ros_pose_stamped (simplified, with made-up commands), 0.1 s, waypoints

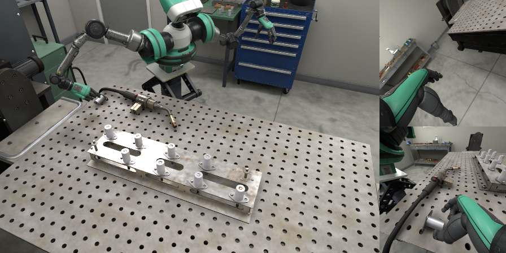R -36 -559 70, -23 55 -80, 93 37 -1, 32, tips 15 15 125, 15 80 126, 6 43 74, -10 41 66, -22 39 60. L 368 468 230, 0 0 -100, -100 0 0, 96, tips 15 12 123, 21 -106 124, 4 -106 125, -13 -107 122, -28 -104 102. Base. Camera 1273 -1040 916, -56 52 -64, 68 73 0
right_pose: {position: {x: -0.0364, y: -0.5587, z: 0.0705}, orientation: {x: -0.533, y: -0.785, z: -0.173, w: 0.265}}
right_gripper: {position: 0.0320}
right_thumb: {thumb_x: 0.0150, thumb_y: 0.0145, thumb_z: 0.1246}
right_index: {index_x: 0.0147, index_y: 0.0795, index_z: 0.1256}
right_middle: {middle_x: 0.0065, middle_y: 0.0435, middle_z: 0.0740}
right_ring: {ring_x: -0.0103, ring_y: 0.0407, ring_z: 0.0656}
right_little: {little_x: -0.0217, little_y: 0.0386, little_z: 0.0597}
left_pose: {position: {x: 0.3677, y: 0.4683, z: 0.2299}, orientation: {x: -0.707, y: 0.707, z: -0.002, w: 0.000}}
left_gripper: {position: 0.0960}
left_thumb: {thumb_x: 0.0150, thumb_y: 0.0120, thumb_z: 0.1231}
left_index: {index_x: 0.0211, index_y: -0.1057, index_z: 0.1242}
left_middle: {middle_x: 0.0040, middle_y: -0.1062, middle_z: 0.1253}
left_ring: {ring_x: -0.0126, ring_y: -0.1069, ring_z: 0.1215}
left_little: {little_x: -0.0281, little_y: -0.1044, little_z: 0.1022}
base: {forward: 0.0000, left: 0.0000, turn_left: 0.000}

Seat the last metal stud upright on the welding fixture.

right_pose: {position: {x: -0.0366, y: -0.5502, z: 0.0385}, orientation: {x: -0.532, y: -0.785, z: -0.174, w: 0.265}}
right_gripper: {position: 0.0246}
right_thumb: {thumb_x: 0.0151, thumb_y: 0.0197, thumb_z: 0.1246}
right_index: {index_x: 0.0147, index_y: 0.0743, index_z: 0.1256}
right_middle: {middle_x: 0.0057, middle_y: 0.0436, middle_z: 0.0735}
right_ring: {ring_x: -0.0103, ring_y: 0.0408, ring_z: 0.0656}
right_little: {little_x: -0.0212, little_y: 0.0391, little_z: 0.0593}
left_pose: {position: {x: 0.3683, y: 0.4682, z: 0.2300}, orientation: {x: -0.707, y: 0.707, z: 0.000, w: -0.001}}
base: {forward: -0.0003, left: 0.0003, turn_left: 0.000}
